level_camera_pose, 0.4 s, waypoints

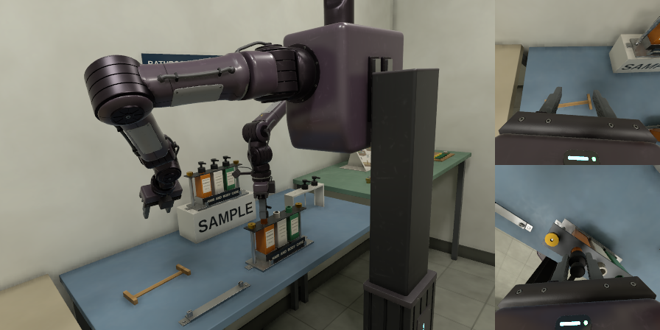R 28 416 1059, 0 100 0, 13 0 99, 31. L -305 344 948, -37 77 52, 82 0 57, 60. Base. Camera 589, -1 22 98, 100 7 0
R507604515500600500513500599031 L424586487463577552582500557060 B500500500

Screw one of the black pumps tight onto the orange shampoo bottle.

R507606515501600500513500599025
